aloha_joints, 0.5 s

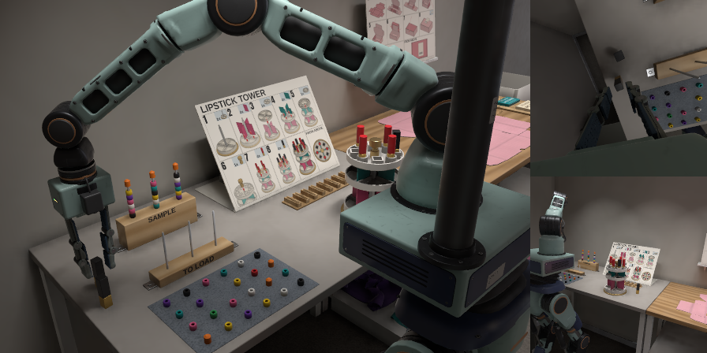R joints -37 58 13 70 -14 54 53, 471 435 846, -1 -1 -100, -1 -100 1, 34. Torso joints 372. Base. Camera -368 711 1408, 69 -58 -43, -65 -76 -3
[-0.649, 1.019, 0.232, 1.214, -0.243, 0.944, 0.925, 0.25, 0.372, 0.000, 0.000, 0.000]

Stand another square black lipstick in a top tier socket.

[-0.636, 1.037, 0.255, 1.229, -0.279, 0.911, 0.810, 0.25, 0.372, 0.000, 0.000, 0.000]
